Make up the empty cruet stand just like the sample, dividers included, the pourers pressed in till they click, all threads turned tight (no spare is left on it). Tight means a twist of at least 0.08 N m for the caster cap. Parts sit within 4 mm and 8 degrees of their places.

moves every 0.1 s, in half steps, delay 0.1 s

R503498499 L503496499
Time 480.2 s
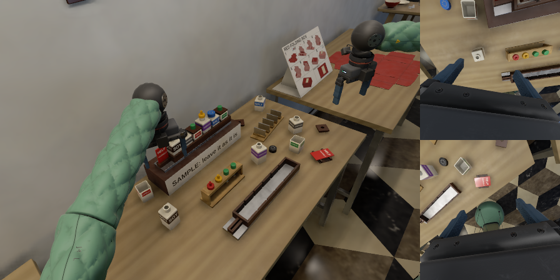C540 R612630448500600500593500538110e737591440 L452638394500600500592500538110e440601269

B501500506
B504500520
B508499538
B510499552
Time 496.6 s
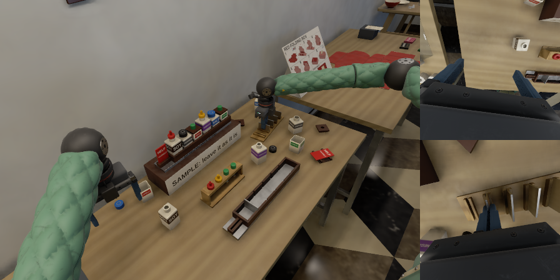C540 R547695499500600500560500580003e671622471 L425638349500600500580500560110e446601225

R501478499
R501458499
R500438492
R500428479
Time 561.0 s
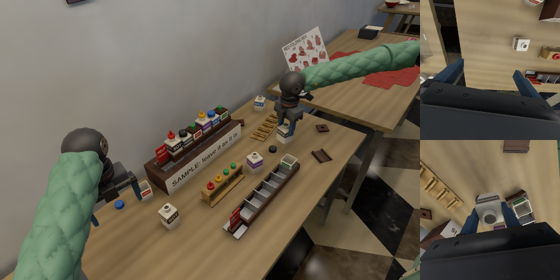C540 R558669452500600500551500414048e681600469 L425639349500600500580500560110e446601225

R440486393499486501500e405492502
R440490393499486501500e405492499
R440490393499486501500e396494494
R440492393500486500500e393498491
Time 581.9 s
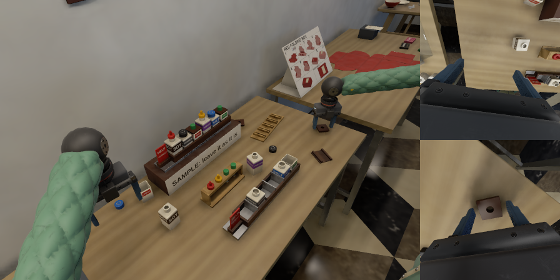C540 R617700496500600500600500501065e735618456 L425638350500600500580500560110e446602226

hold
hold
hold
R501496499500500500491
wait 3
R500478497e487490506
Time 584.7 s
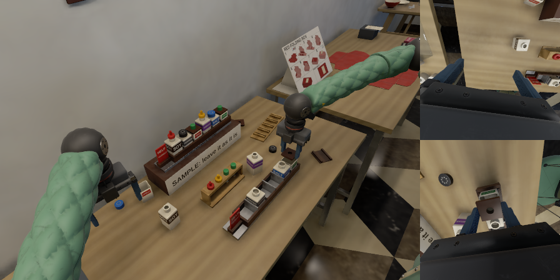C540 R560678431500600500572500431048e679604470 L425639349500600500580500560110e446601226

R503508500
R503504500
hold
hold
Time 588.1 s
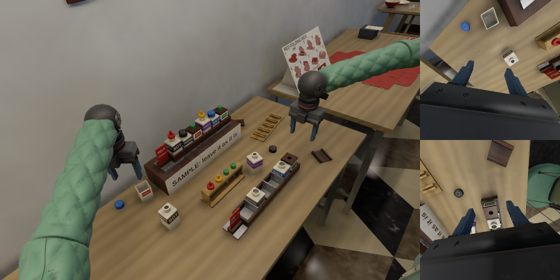C540 R578661444499600500574500432070e706599465 L420648389501600500598499480069e442599267

R599488572 L493556573501574501500e503528591
R592494568 L492568566501570501500e505532584
R586498560501500499500 L494578556501564501500
R571498549 L495580542501550501500
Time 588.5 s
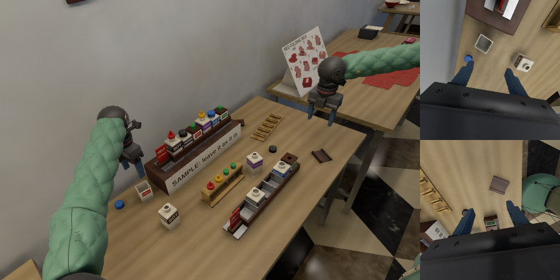C540 R598659459499600499574500432070e727603458 L418662405500600500575500433069e442605281

R556498539 L497582530500534500500
R537498526 L498572515500520500500
R523498514 L500558506e504526529
R510496505 L499538499501502501500
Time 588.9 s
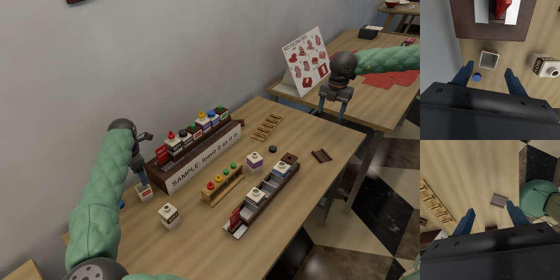C540 R608660467500600500574500432070e735605455 L418678411500600499557499418069e442611287

L500522497
R500496497 L502514496
L500510497
hold
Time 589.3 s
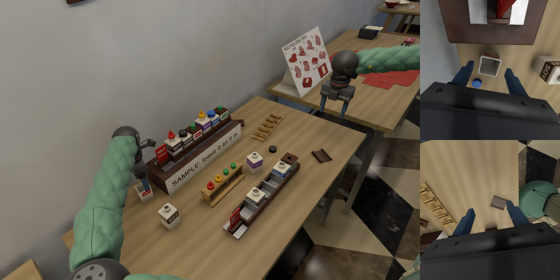C540 R609659468500600500574500432070e736605454 L418684411500600500557500418069e442613287

L500500497
L500498497
hold
hold
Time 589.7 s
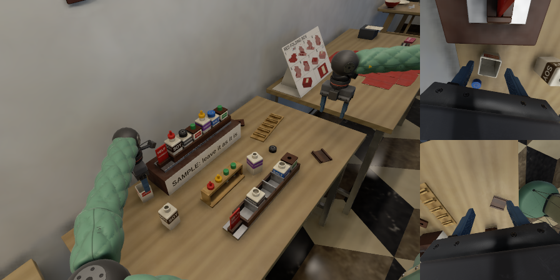C540 R609659468500600500574500432070e736605454 L418684411500600500557500418069e442613287

hold
hold
R497496497 L500494494
hold
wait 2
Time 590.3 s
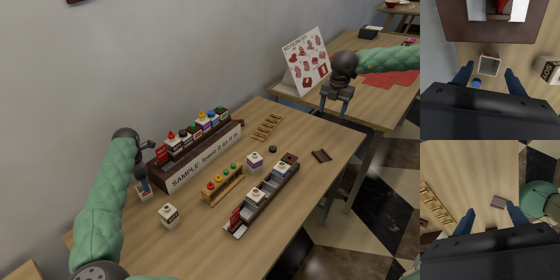C540 R609659468500600500574500432070e735605455 L417684410500600500557500418069e442613286

L496514496
L492532494
L495536494
L499528496500498500473
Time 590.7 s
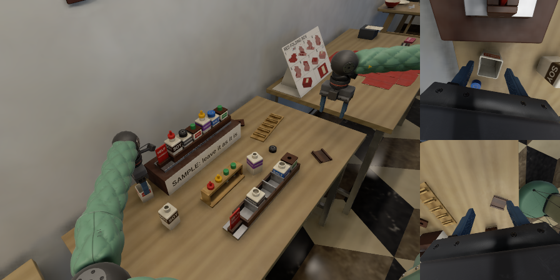C540 R609659468500600500574500432070e735605455 L416689410500600500557500418069e442616286

L500514497
R500496497 L501502499500500500500
L501496499
hold
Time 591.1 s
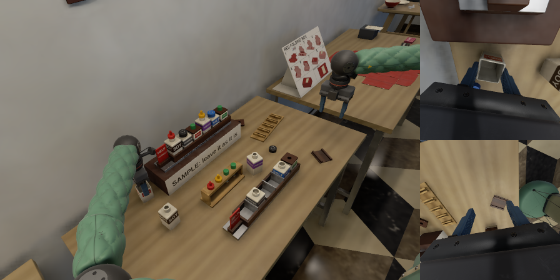C540 R609659468500600500574500432070e735605455 L416692410500600500558500418048e442617286

hold
L500478497500500500492
L502454490e502482506
Re487496506 L510428467
L522414438500498500500
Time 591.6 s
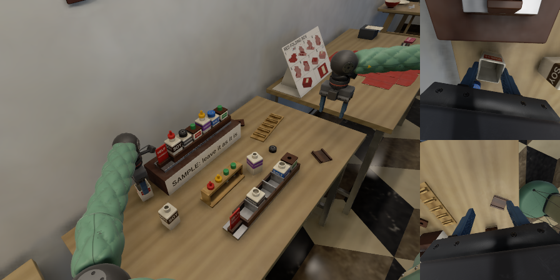C540 R609660468500600500574500432070e735606455 L417686409500600500558500418048e442612283

L540408419
L559420413500496500500
L582430430499496499500
L601438451499496499500
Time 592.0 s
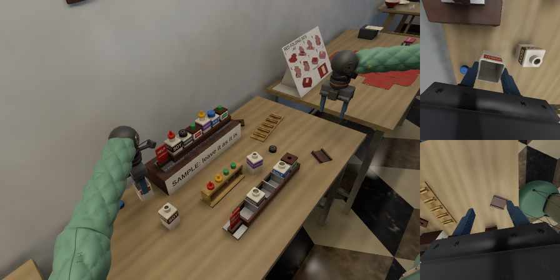C540 R609659467500600500574500432070e735605455 L429667391499600500560501420048e441607265

L619448477499494499500e502480490
L629458497499494499500e503476519
L632470516499494499500e503482543
L633478526499494499500e504486558
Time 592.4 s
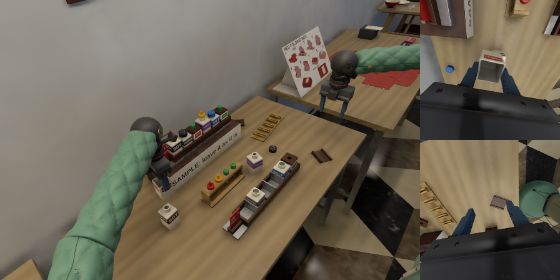C540 R609659468500600500574500432070e735605455 L455658390499600500563500423048e441602264

L631486530499494499500e505490568
L634490530500494500500e508488578
L633496529500494500500e510490580
L633500526500494500500e512492583
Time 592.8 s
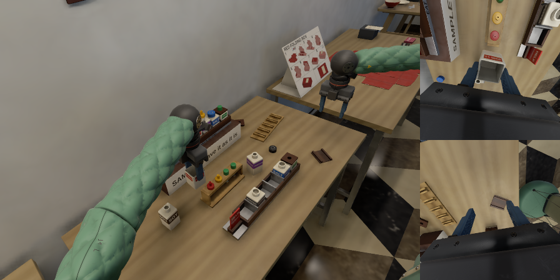C540 R609659468500600500574500432070e735605455 L479657396499600499566500425048e442598277

L633506521500494500500e515494586
L635512514501494499500e518498586
L629518506501494499500e518500580
L628528499500494497500e519504579
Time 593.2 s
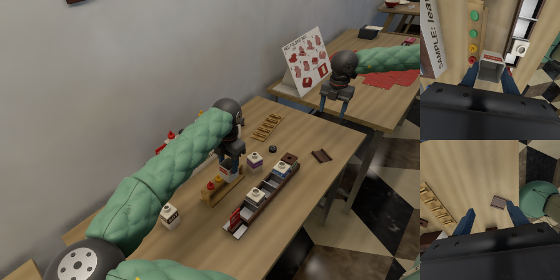C540 R609659468500600500574500432070e735605455 L506659400499600499570500428048e446596293

L615536494499494499500
L593544493500496500500
L563550492500498500500
L533548495
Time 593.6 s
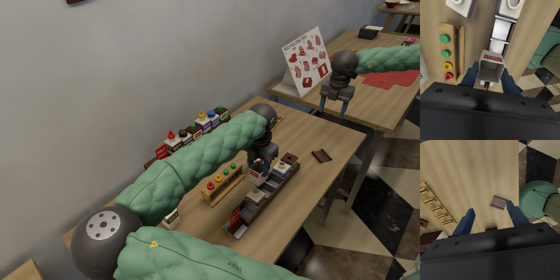C540 R609659468500600500574500432070e735605455 L529667400498600499572500431048e449599306

L510538496
L500524497
L499512499
L500508497
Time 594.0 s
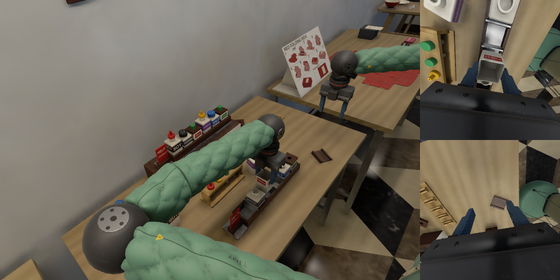C540 R609659468500600500574500432070e735605455 L531675400499600499572500431048e449603307

hold
L500500497
hold
hold
L500500497501498499500
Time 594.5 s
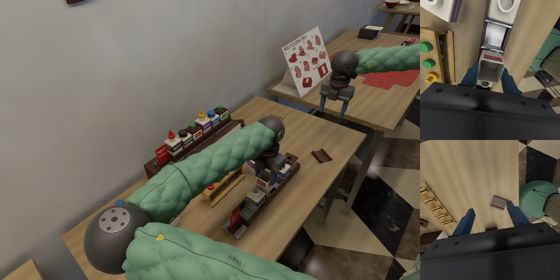C540 R609659468500600500574500432070e735605455 L531676400499600499572500431048e449603307

L500504497
L500506497
L499508499e502506509
L499508499e502506509
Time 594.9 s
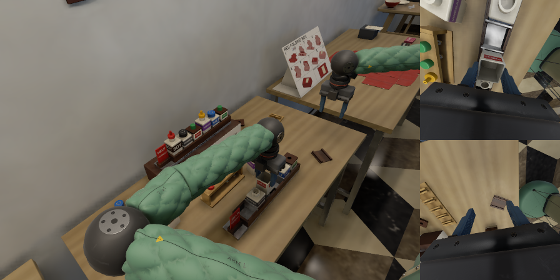C540 R609659468500600500574500432070e735605455 L531678400499600499573500432048e449604307

L500508497e502510509
L499510496e502512509
L500508497e502510509
L500508497e502508509
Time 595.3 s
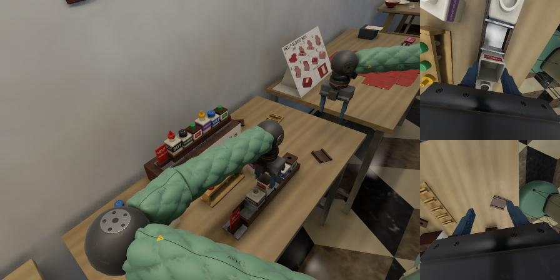C540 R609659468500600500574500432070e735604455 L531680400499600499573500432048e449605308

L500510497
L499508499
L500508497
L500508497
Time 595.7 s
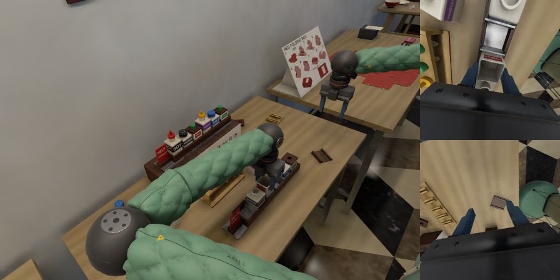C540 R609659468500600500574500432070e735604455 L531683400499600499573500432048e449606308

L500508497
L500510497
L500508497
L499508499
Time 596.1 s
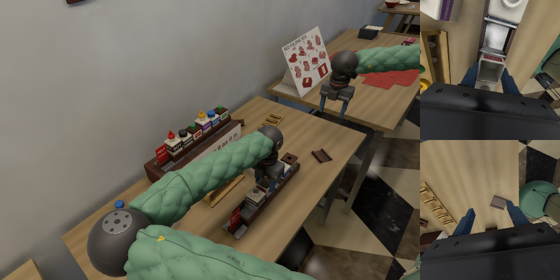C540 R609659468500600500574500432070e735604455 L531685400499600499573500432048e448607308

L499508499
L500510497
L500508497
L500506497
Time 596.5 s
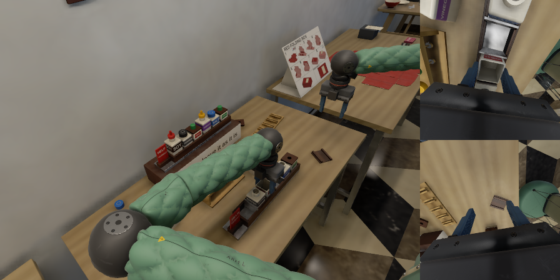C540 R609659468500600500574500432070e735604455 L531688400499600499573500432048e448609308

L500504497
L500502497500500500510
L500500497500500500508
hold
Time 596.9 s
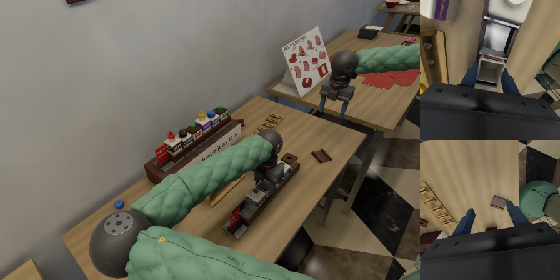C540 R609659468500600500574500432070e735604455 L531688400499600499573500432057e448609308

hold
hold
hold
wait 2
L500480497
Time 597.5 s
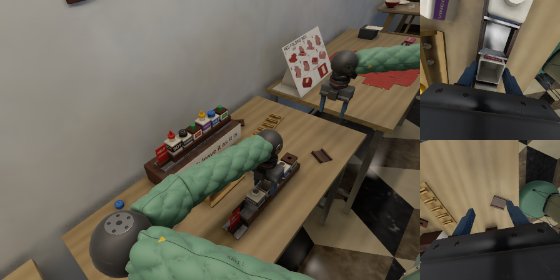C540 R609659468500600500574500432070e735604455 L531688400499600499573500432056e448609308

L500460500
L501442507500496500500e505470506
L507432520500492500500
L518434551500482500500
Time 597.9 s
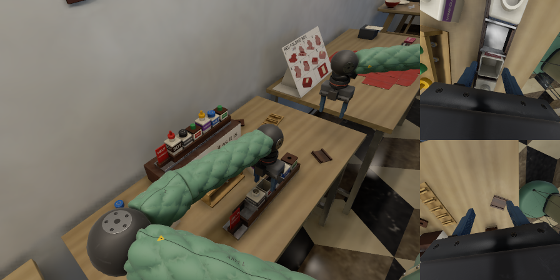C540 R609659468500600500574500432070e735605455 L531680401499600499574500433056e450603309

L528442582501472499500
L532460602501464499500
L535474608500462500500e552486598
L536488610501462501500
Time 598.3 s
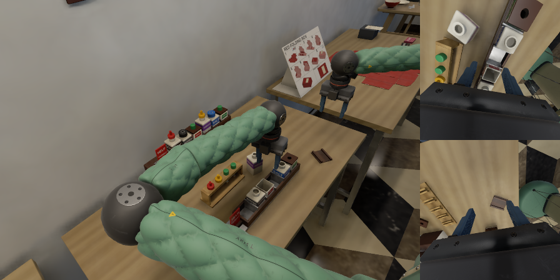C540 R609660468500600500574500432070e735605455 L538670422500600499588499453056e458599326

L538496608503460500500
L536510607503460500500
L533520607503462500500e568518595
L532536602503464500500
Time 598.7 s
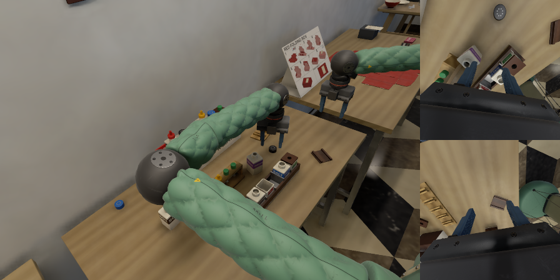C540 R609659468500600500574500432070e734605455 L545671443500600499597500477056e470600345

L533552597503466500500
L525566577500472500500
L517570552501480501500e545548551
L508568527503490500500e529542533
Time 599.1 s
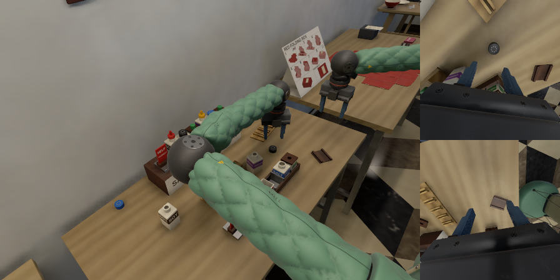C540 R609659468500600500574500432070e734605455 L551682462500600499600500499056e482607359

L504556510503496500500e517540519
L499538501
L500526497
L499512499
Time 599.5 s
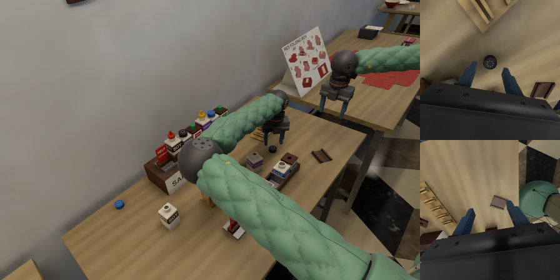C540 R609659468500600500574500432070e734605455 L552693465500600500600500503056e483612361

L500510497
L500504497
L500502497
hold
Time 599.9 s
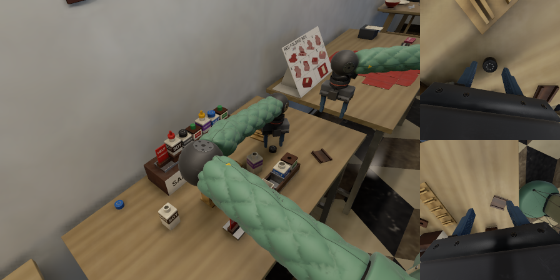C540 R609659468500600500574500432070e734605455 L552695465500600500600500502056e483613361

hold
hold
L500510497
L500522497
